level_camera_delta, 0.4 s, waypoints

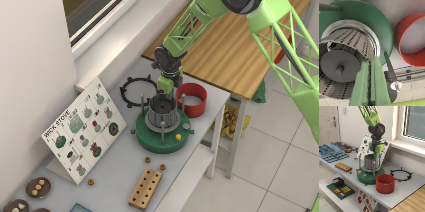R 45 1296 1173, 0 100 0, 50 0 86, 2. Base. Camera 1445, 0 75 66, 100 0 0

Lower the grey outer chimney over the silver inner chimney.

R500511500500498501498 B500501500
